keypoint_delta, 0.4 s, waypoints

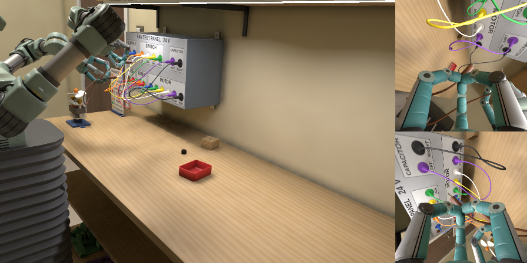R -285 173 1373, 52 65 55, -77 64 -2, 1, tips 0 -6 131, 9 4 134, -8 4 134. L -355 243 1384, 85 52 -3, 41 -62 67, 1, tips 0 7 130, 8 -3 133, -9 -4 133. Base. Camera 533, 2 31 95, 100 -5 0

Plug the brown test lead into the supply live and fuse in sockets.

R494500508496503500504497500t500507496i486493488m514492488 L494500508498503497502497503t500493496i486507489m514507488 B506574556
